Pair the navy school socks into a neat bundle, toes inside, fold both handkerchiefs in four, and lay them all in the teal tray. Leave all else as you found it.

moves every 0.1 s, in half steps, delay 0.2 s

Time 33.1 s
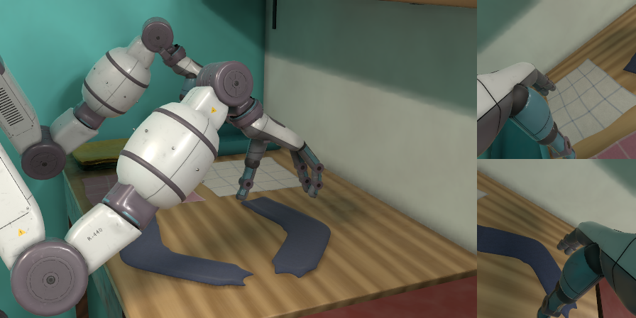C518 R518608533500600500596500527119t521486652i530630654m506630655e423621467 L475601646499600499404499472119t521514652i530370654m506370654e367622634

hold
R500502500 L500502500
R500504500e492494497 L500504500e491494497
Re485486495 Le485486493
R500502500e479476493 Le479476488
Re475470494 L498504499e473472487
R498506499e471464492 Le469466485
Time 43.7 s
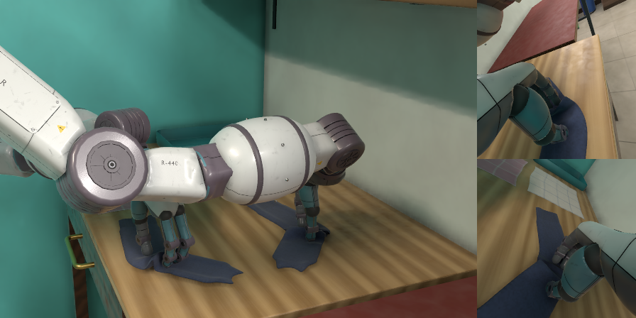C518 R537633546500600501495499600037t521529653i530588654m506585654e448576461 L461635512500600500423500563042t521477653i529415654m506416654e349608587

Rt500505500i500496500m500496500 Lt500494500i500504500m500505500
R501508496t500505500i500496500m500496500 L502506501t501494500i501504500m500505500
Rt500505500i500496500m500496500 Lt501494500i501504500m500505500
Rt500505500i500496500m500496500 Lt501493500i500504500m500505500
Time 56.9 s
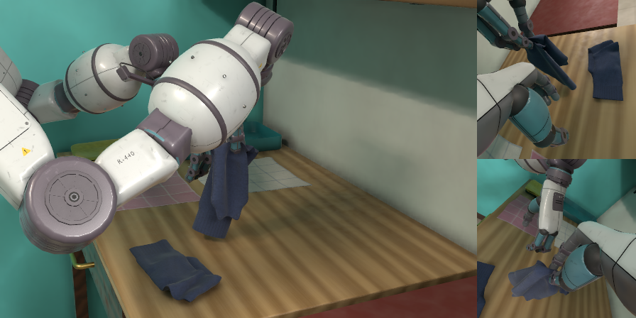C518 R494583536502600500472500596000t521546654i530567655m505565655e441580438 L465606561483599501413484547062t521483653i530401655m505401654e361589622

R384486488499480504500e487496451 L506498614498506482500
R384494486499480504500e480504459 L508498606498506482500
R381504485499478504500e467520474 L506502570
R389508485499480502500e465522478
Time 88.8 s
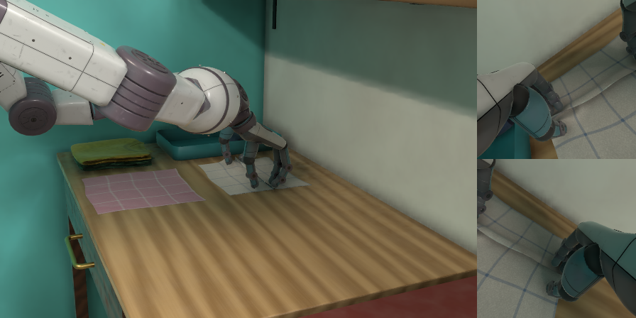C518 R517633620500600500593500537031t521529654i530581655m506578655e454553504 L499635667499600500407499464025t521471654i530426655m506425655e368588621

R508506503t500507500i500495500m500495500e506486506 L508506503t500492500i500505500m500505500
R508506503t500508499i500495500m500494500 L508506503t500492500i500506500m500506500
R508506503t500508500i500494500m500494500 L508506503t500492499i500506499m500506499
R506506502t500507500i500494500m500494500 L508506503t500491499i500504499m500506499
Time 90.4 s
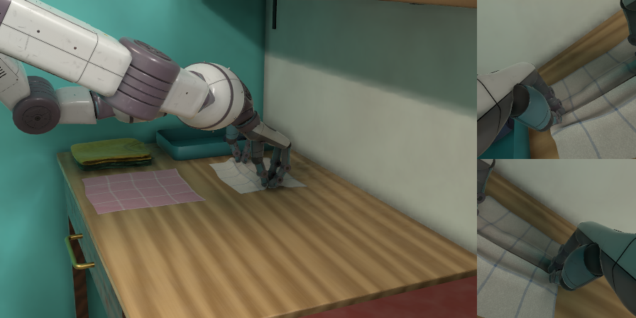C518 R519633621500600500593500536000t522548654i531562654m507560654e455549506 L501635667500600500407500464000t518450653i531439654m503439655e370587621

R500444500 L500436500
R496444499e520474486 L499428497
R498460499 L498446499
hold
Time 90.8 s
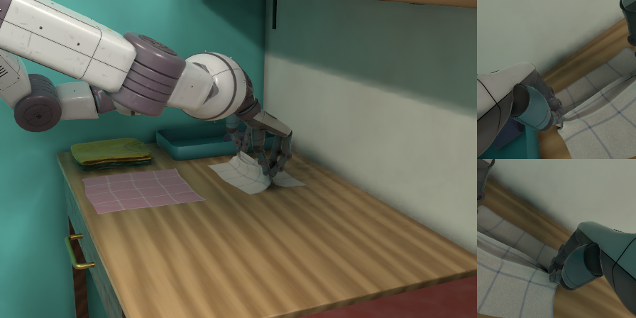C518 R520624621500600500593500536000t522549654i531561654m507560655e458546504 L501625668500600500407500464000t518450653i531439654m503439655e370586622

R500502500 L499502502
hold
hold
hold
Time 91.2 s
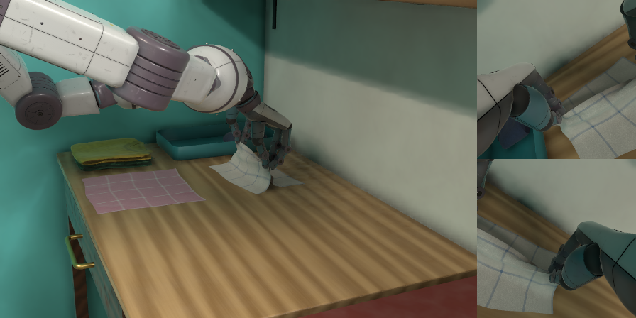C518 R519621621500600500593500536000t522549654i531561654m507560655e460544503 L501621668500600500407500464000t518450653i531439654m503439655e370585624

hold
R496504499 L499504497
L499504497
hold
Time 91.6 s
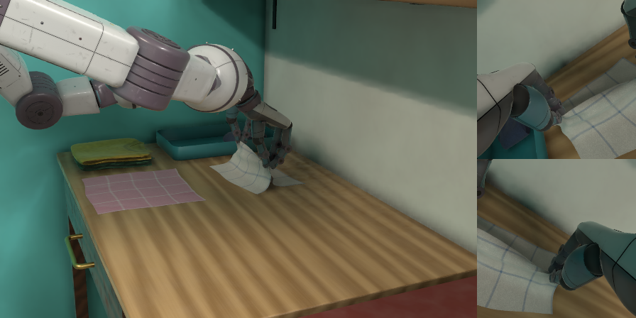C518 R519620621500600500593500536000t522549654i531561654m507560655e460544503 L501620668500600500407500464000t518450653i531439654m503439655e370584624

hold
hold
hold
hold
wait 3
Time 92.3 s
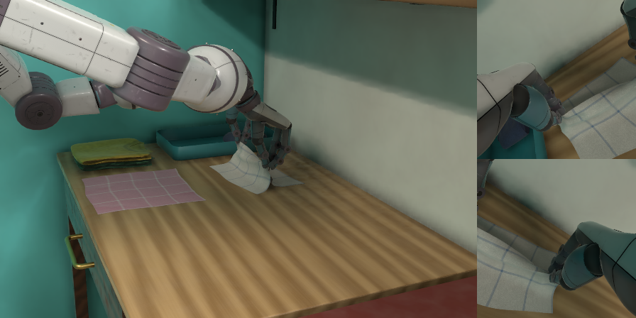C518 R519621621500600500593500536000t522549654i531561654m507560655e460544502 L501621667500600500407500464000t518450653i531439654m503439655e370585624

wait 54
R506472502 L506474502
R511442504 L509446503
R515420505 L513426505
R510426501e518462496 L508432503
R500430500e520466490 L500436500
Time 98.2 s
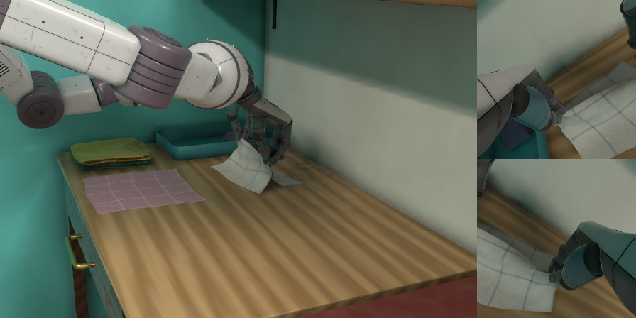C518 R520618621500600500593500536000t522549654i531561654m507560655e461542502 L501618668500600500407500464000t518450653i531439654m503439655e372583625

R491432497e520470484 L491438497
R466474488502500494500 L468476487503500492500e464522494
R444522479505500485500 L446522478505500485500
R435558474506500481500 L433560473506500481500
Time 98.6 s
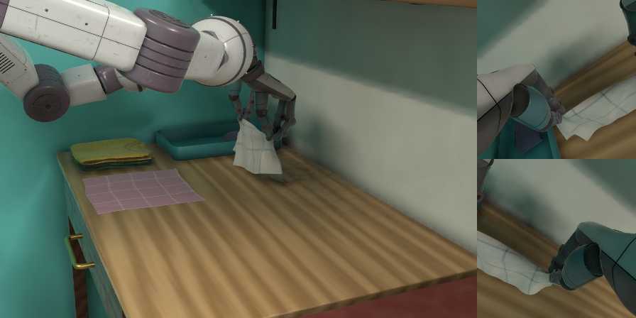C518 R521601621500600500593500537000t522549654i531561654m507560655e465535500 L502602668500600500407500464000t518450653i531439654m503439655e374580627

R438562477509500480500 L438562477507500479500
R444564479508500482500e488548462 L444562479509500480500
R442572478506500481500e484550467 L444572479508500482500
R442572478506500481500e480550472 L445572475506500481500
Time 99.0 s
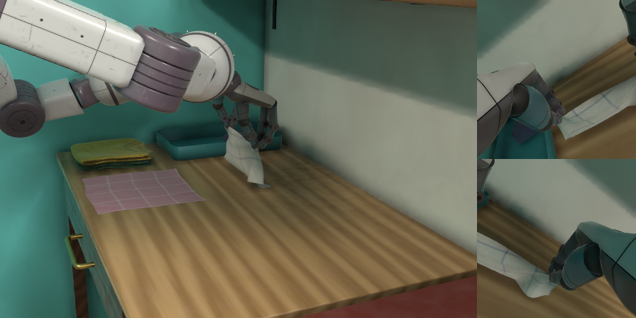C518 R510607617512599505592487536000t522549654i531561654m507560655e465543490 L492609664512599504408513464000t518450653i531439654m503439655e356591622

R440568478506500481500e475552473 L443568476507500479500
R437562474506500481500e475552473 L437562474507500479500
R431556474507498479500e473552474 L431560474509500480500
R426548470507500479500e473548474 L426548470507500479500
